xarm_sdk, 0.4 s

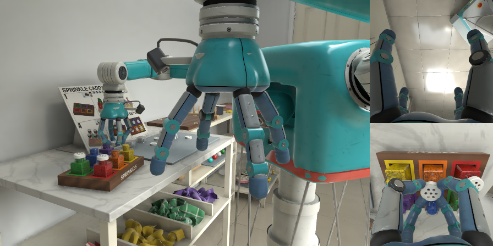R 492 -248 113, 0 0 -100, 96 27 0, 28, tips 0 -21 122, 21 0 121, 0 20 121, -21 0 122. L 394 372 240, 0 0 -100, 0 -100 0, 126, tips 0 73 123, 73 0 123, 0 -73 123, -73 0 123. Base. Camera 515 646 335, -27 -95 -18, -96 27 1
right.set_servo_cartesian([491.9, -248.3, 112.6, -179.7, 0.0, 105.7])
right.set_gripper_position(190)
right.move_thumb(0.0, -21.5, 122.0)
right.move_index(20.7, 0.0, 121.4)
right.move_middle(0.0, 20.1, 121.5)
right.move_ring(-20.9, 0.0, 121.9)
left.set_servo_cartesian([393.9, 372.0, 240.0, -180.0, 0.1, 0.0])
left.set_gripper_position(850)
left.move_thumb(0.0, 72.7, 123.1)
left.move_index(72.8, 0.0, 123.1)
left.move_middle(0.0, -72.8, 123.1)
left.move_ring(-72.8, 0.0, 123.1)
base.move(0.0, 0.0, 0.0)

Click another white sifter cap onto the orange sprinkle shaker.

right.set_servo_cartesian([493.6, -245.2, 112.4, -179.9, -0.1, 105.7])
right.set_gripper_position(90)
right.move_thumb(0.0, -16.1, 120.0)
right.move_index(12.2, 0.0, 118.3)
right.move_middle(0.0, 12.2, 118.5)
right.move_ring(-11.6, 0.0, 118.5)
left.set_servo_cartesian([393.7, 371.7, 240.1, -180.0, 0.0, 0.0])
